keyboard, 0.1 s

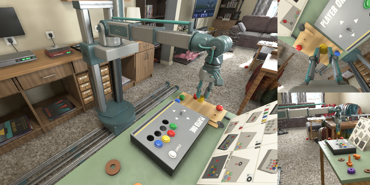R 306 368 519, 0 100 0, -100 0 4, 24. Base. Camera 513, 0 57 82, 100 -1 0

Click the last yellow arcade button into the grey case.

> a21 r2 s11 x12
